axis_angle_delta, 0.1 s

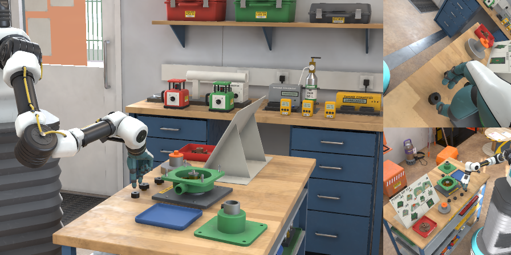R 333 -294 53, 0 0 -100, 57 82 0, 36, tips 15 21 124, 24 73 125, 6 72 125, -10 40 66, -22 39 60. Base. Camera -395 -1956 615, 48 85 -20, 87 -49 1

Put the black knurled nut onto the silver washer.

position: -0.3 -0.1 -1.3; gripper: 3.6; thumb: 0.0 0.0 0.0; index: 0.0 0.0 0.0; middle: 0.0 0.0 0.0; ring: 0.0 0.0 -0.1; little: 0.0 0.0 -0.1
base: 0.0 0.0 0.0
